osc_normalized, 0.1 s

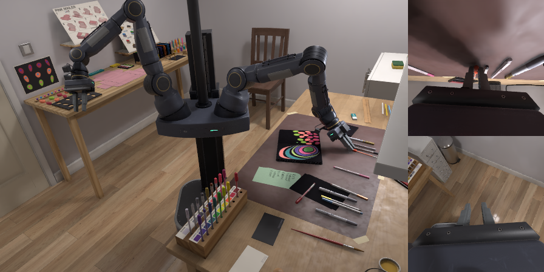R 313 -479 348, 61 2 -80, 3 -100 0, 24. L 201 693 17, 44 55 -71, -78 63 1, 10. Base. Camera 1366 161 820, -85 -11 -51, -7 99 -10

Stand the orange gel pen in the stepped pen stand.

[0.000, 0.000, 0.000, 0.000, 0.000, 0.000, 0.56, 0.001, -0.005, 0.026, 0.000, 0.000, 0.000, 1.00, 0.000, 0.000, 0.000]
